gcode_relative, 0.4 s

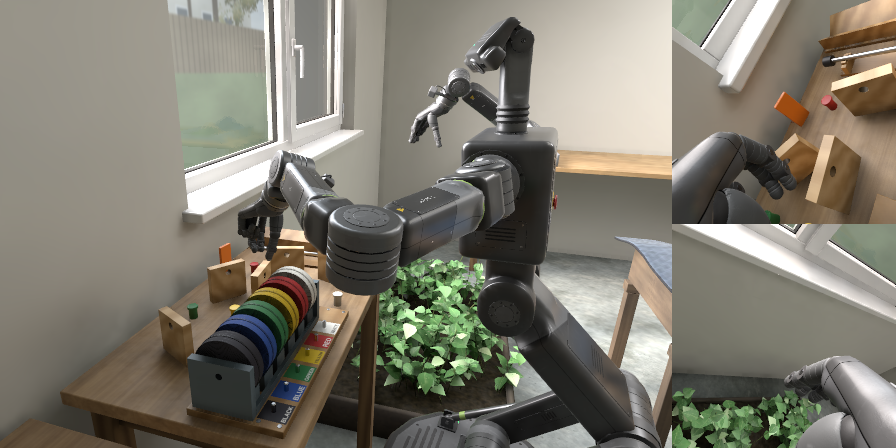R 330 -469 305, 0 0 -100, 91 -42 0, 96, tips 15 -12 123, 21 106 124, 4 106 125, -13 107 122, -28 104 102. L 461 299 160, 7 9 -99, -90 44 -3, 34, tips 15 -23 124, 24 -72 126, 7 -72 125, -10 -40 66, -21 -39 59. Base. Camera -74 1033 534, 42 -85 -33, -90 -45 1

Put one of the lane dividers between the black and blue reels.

T2 G91 G1 X24.0 Y-5.1 Z-5.2 A1.1 B-1.2 C16.8 S34.1
